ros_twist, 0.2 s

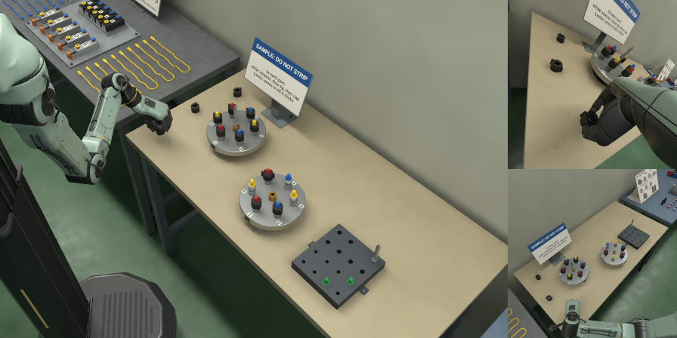R 328 450 920, 0 0 -100, 99 -14 0, 14, tips 20 32 148, 21 79 150, 8 52 86, -13 48 76. Base. Camera 502 -1016 2328, 8 65 -75, 99 -13 0

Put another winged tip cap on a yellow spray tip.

twist: {linear: {x: 0.138, y: -0.137, z: 0.128}, angular: {x: 0.00, y: 0.00, z: 0.40}}
gripper: {position: 0.000}
thumb: {thumb_x: 0.000, thumb_y: 0.000, thumb_z: 0.000}
index: {index_x: -0.002, index_y: -0.005, index_z: -0.001}
middle: {middle_x: 0.000, middle_y: -0.003, middle_z: -0.009}
ring: {ring_x: 0.000, ring_y: 0.000, ring_z: -0.008}
cmd_vel: {linear: {x: 0.000, y: 0.000}, angular: {z: 0.00}}
